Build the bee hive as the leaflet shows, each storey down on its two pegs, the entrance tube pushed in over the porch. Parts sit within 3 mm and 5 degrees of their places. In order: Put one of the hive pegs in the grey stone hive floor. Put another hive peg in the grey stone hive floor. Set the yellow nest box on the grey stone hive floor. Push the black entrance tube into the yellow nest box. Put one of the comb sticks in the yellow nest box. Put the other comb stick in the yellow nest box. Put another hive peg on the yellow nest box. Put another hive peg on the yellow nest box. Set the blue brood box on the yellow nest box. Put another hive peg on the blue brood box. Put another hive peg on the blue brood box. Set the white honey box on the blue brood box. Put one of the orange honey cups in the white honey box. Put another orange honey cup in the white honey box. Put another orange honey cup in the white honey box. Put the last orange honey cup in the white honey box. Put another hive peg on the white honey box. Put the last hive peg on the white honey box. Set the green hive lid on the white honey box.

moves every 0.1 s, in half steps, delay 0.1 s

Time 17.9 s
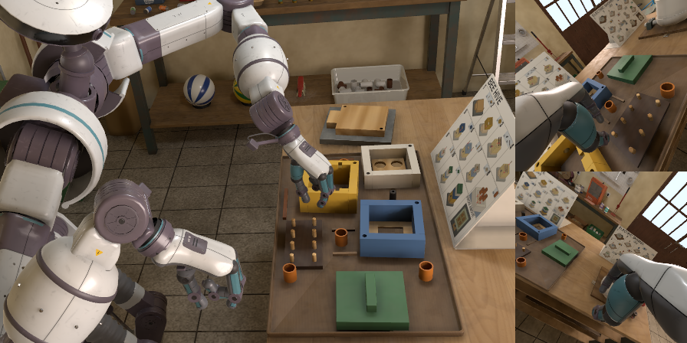C535 R465692433500600500600500492018t521532654i523584655m509555593e360710397 L513737557500600500415500552010t521463653i524421655m509445593e467650680

L502530496e504514495
L502546499e505524494
L502550499e505530494
L500546500
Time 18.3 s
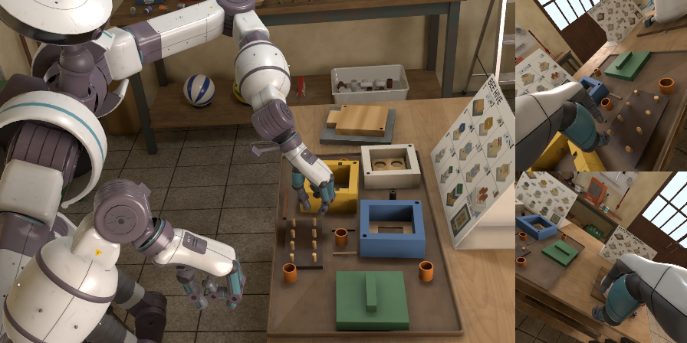C535 R465692433500600500600500492018t521532654i523584655m509555593e360710397 L513746557499600500415500553010t521463653i524421655m509445593e468654679

L500530500
L497522500
L499516498
L500510500
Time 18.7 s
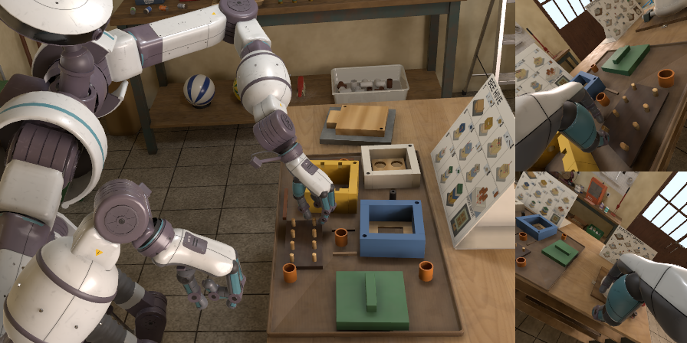C535 R465692433500600500600500492018t521532654i523584655m509555593e360710397 L513751556500600500415500553010t521463653i524421655m509445593e468658679

hold
hold
Lt500497500i500501500
Lt500494500i500504500
hold
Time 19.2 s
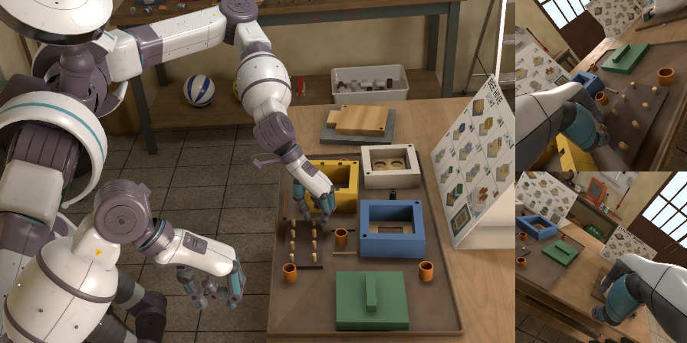C535 R465692433500600500600500492018t521532654i523584655m509555593e360710397 L513751557500600500415500553007t521461653i524422655m509445593e468659679

Lt500495500i500504500
Lt500495500i500504500
Lt500495500i501504500
Lt500495500i501504500
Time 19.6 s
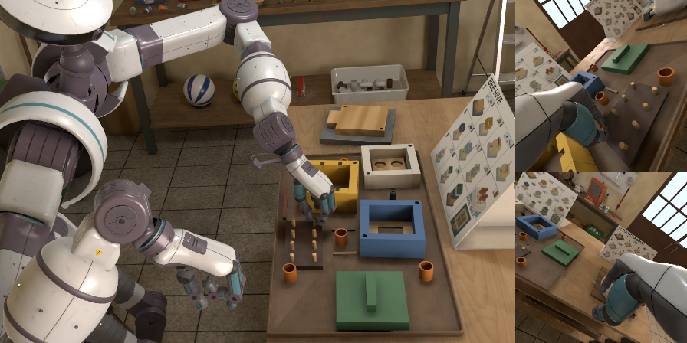C535 R465692433500600500600500492018t521532654i523584655m509555593e360710397 L513751557500600500415500553000t521455654i524427655m509445593e468659679

Lt500499500i500501500
Lt500496498i500504498m500500499
Lt501492497i501508497m500501496
Lt501490496i502510497
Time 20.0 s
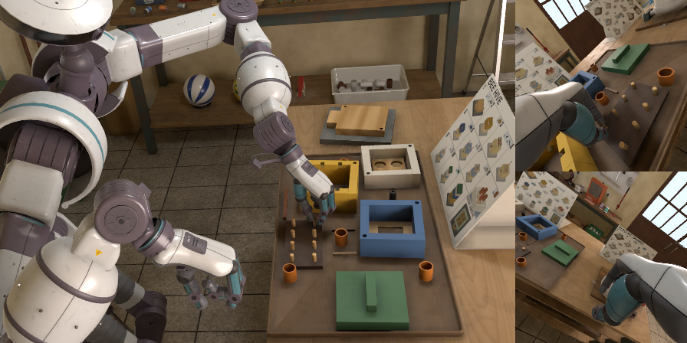C535 R465692433500600500600500492018t521532654i523584655m509555593e360710397 L513751557500600500415500553000t521454653i524428654m509446592e468659679

Lm500500496
Lm500500496
Lm500500496
Lm500500496
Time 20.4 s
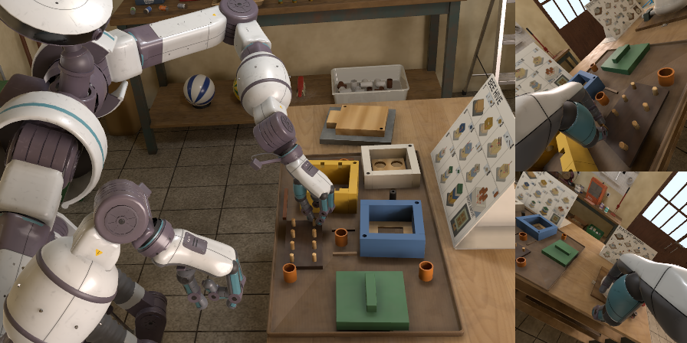C535 R465692433500600500600500492018t521532654i523584655m509555593e360710397 L513751557500600500415500553000t521453652i525429655m509446586e468659679

L500498500m500500496
L500482500
L501464502m500500496
L505442511500498500500e491458512
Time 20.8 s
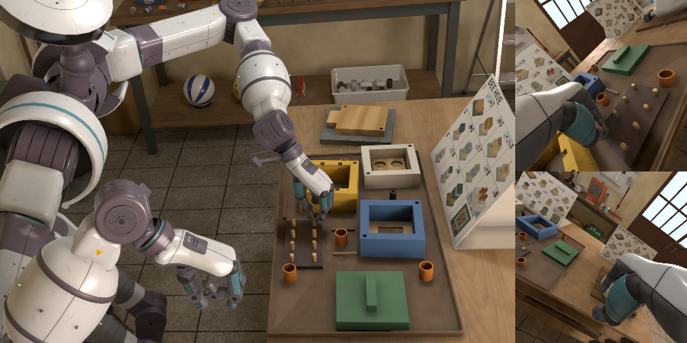C535 R465692433500600500600500492018t521532654i523584655m509555593e360710397 L513747557500600500415500553000t521453652i525429655m509446582e468657679

L513428525498496501500e482446523
L528422544500494500500t503491497m500499498e472444533
L534432560501492502500e466452538
L542438571500490500500e460460540
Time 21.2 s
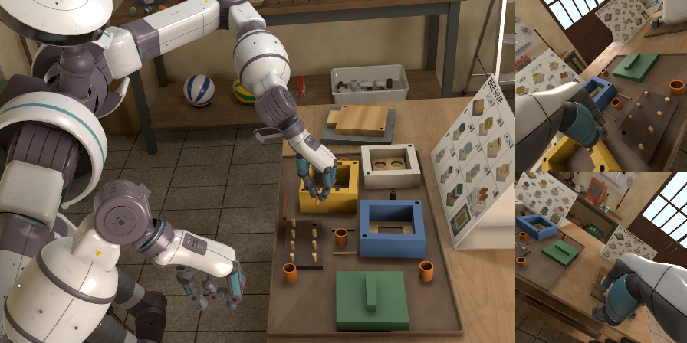C535 R465692433500600500600500492018t521532654i523584655m509555593e360710397 L518732565500600499413500549000t521453652i525429655m509445579e462645686

L545452578500488500500e456468542
L549462583501486502500
L550470585501486502500
L552478588500484500500
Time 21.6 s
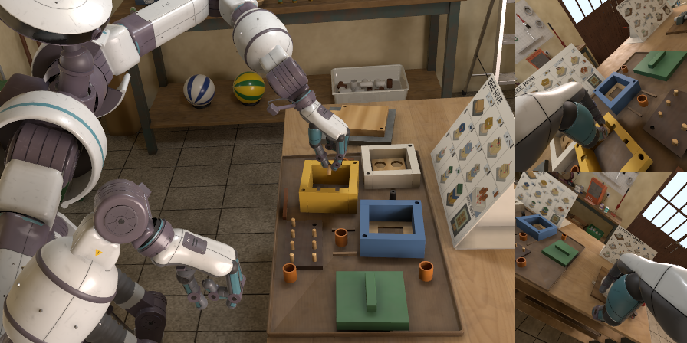C535 R465692433500600500600500492018t521532654i523584655m509555593e360710397 L529723583499600499408500540000t522453652i525429655m509445579e453641695

L551484589500482500500e464494532
L551490589500482500500e469492525
L552494588502480499500e474500522
L553498590502480499500e477504519
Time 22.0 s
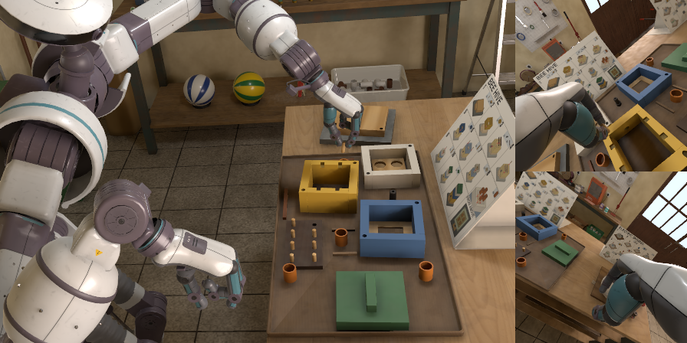C535 R465692433500600500600500492018t521532654i523584655m509555593e360710397 L540720603500600499404500527000t522453652i525429655m509445579e445640701

L552502588500480500500e484502512
L551506589501480502500
L551508589502482499500
L551518589502484499500
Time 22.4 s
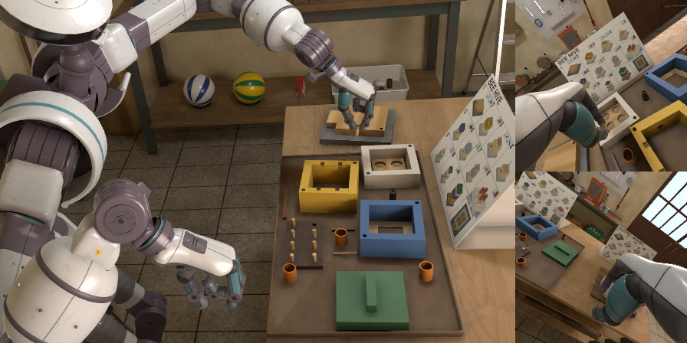C535 R465692433500600500600500492018t521532654i523584655m509555593e360710397 L551721623499600499401499513000t522453652i525429655m509445579e442642704

L552514588502484499500e494504505
L552516588502486499500e497502502
L551520587502488499500e503512500
L548530586502490499500e504516499
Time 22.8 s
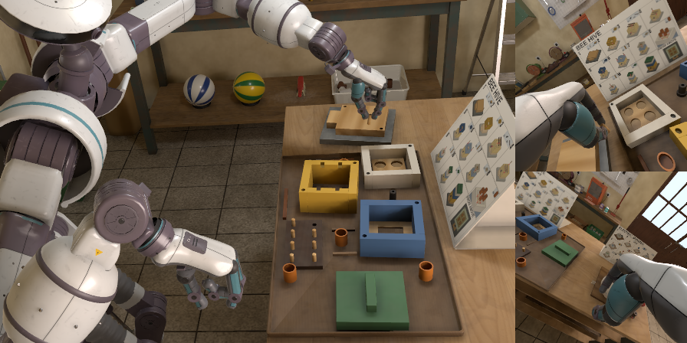C535 R465692433500600500600500492018t521532654i523584655m509555593e360710397 L563725642499600499400499502000t522453652i525429655m509445579e442644704

L546528583502492499500e508516497
L540532568502494499500e506516495
L527542550500494500500e508518494
L516536525
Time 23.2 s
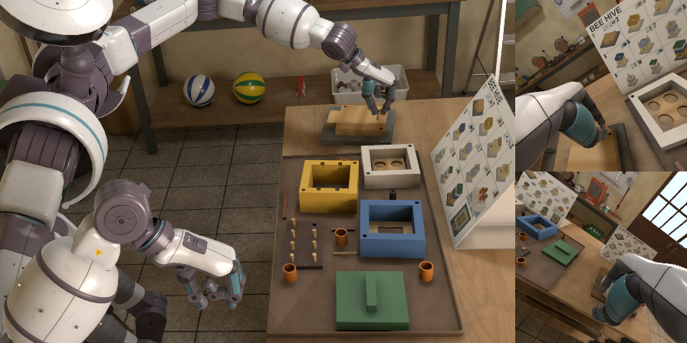C535 R465692433500600500600500492018t521532654i523584655m509555593e360710397 L571732657499600499400499497000t522453652i525429655m509445579e444647703

L505534506
L500520497
hold
hold
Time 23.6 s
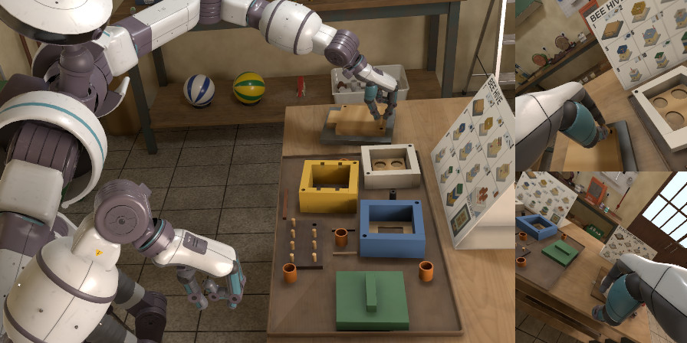C535 R465692433500600500600500492018t521532654i523584655m509555593e360710397 L572737658499600499400499497000t522453652i525429655m509445579e445649702

hold
hold
L498502501501500494500t503491498
L498504501500500490500
L497508502499500486500
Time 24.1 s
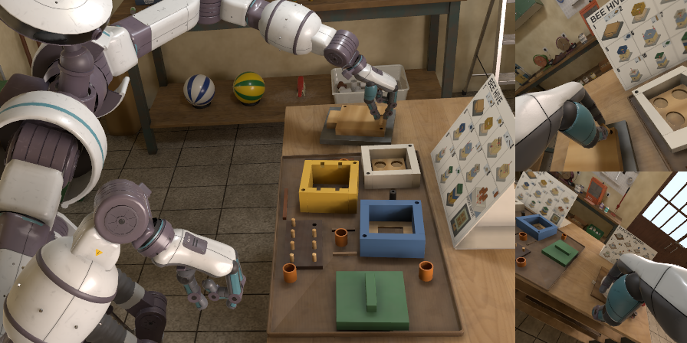C535 R465692433500600500600500492018t521532654i523584655m509555593e360710397 L572737658502600500400502497000t522453653i525429655m509445579e443650703

L497508502498500484500
L496508501499500486500
L497502500500500490500
L497502500499500496500
